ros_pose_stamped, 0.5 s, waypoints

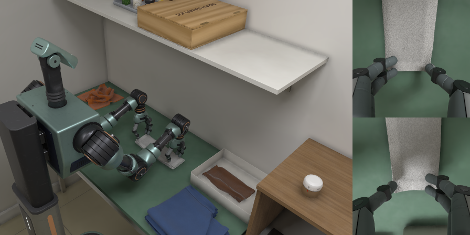R 559 -129 57, -2 13 -99, 100 0 -2, 47, tips 0 -33 146, 12 32 147, -12 32 147. L 560 124 56, -1 -13 -99, -100 0 1, 47, tips 0 33 145, 12 -32 147, -12 -32 147. Base. Camera -398 -1036 1243, 59 56 -58, 71 -71 4
right_pose: {position: {x: 0.5588, y: -0.1286, z: 0.0571}, orientation: {x: -0.708, y: -0.704, z: -0.039, w: 0.051}}
right_gripper: {position: 0.0475}
right_thumb: {thumb_x: 0.0000, thumb_y: -0.0329, thumb_z: 0.1457}
right_index: {index_x: 0.0115, index_y: 0.0318, index_z: 0.1468}
right_middle: {middle_x: -0.0115, middle_y: 0.0316, middle_z: 0.1467}
left_pose: {position: {x: 0.5604, y: 0.1244, z: 0.0557}, orientation: {x: 0.706, y: -0.706, z: 0.040, w: 0.050}}
left_gripper: {position: 0.0473}
left_thumb: {thumb_x: 0.0000, thumb_y: 0.0328, thumb_z: 0.1455}
left_index: {index_x: 0.0115, index_y: -0.0316, index_z: 0.1466}
left_middle: {middle_x: -0.0115, middle_y: -0.0316, middle_z: 0.1467}
base: {forward: 0.0000, left: 0.0000, turn_left: 0.000}

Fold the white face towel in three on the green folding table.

right_pose: {position: {x: 0.5535, y: -0.1309, z: 0.0844}, orientation: {x: -0.706, y: -0.704, z: -0.061, w: 0.052}}
right_thumb: {thumb_x: 0.0000, thumb_y: -0.0330, thumb_z: 0.1457}
right_index: {index_x: 0.0115, index_y: 0.0327, index_z: 0.1465}
right_middle: {middle_x: -0.0115, middle_y: 0.0322, middle_z: 0.1465}
left_pose: {position: {x: 0.5549, y: 0.1242, z: 0.0841}, orientation: {x: 0.704, y: -0.706, z: 0.063, w: 0.049}}
left_gripper: {position: 0.0477}
left_thumb: {thumb_x: 0.0000, thumb_y: 0.0331, thumb_z: 0.1455}
left_index: {index_x: 0.0115, index_y: -0.0319, index_z: 0.1466}
left_middle: {middle_x: -0.0115, middle_y: -0.0318, middle_z: 0.1467}
